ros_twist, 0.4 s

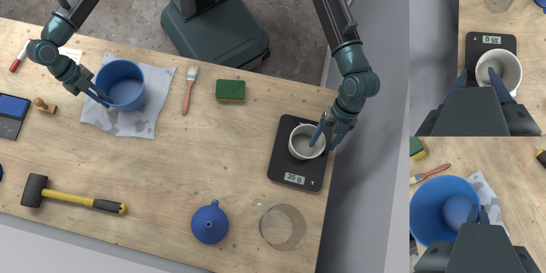R 473 -648 89, 49 26 -83, 33 -94 -10, 7. L 919 -160 74, 27 -36 -89, -64 -76 12, 50. Camera 964 -538 1095, -23 9 -97, 51 86 -4

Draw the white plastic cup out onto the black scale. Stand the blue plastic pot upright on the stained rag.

right_twist: {linear: {x: 0.000, y: 0.000, z: -0.009}, angular: {x: 0.00, y: 0.00, z: 0.00}}
right_gripper: {position: 0.000}
left_twist: {linear: {x: 0.001, y: 0.001, z: -0.013}, angular: {x: 0.00, y: 0.00, z: 0.00}}
left_gripper: {position: 0.050}
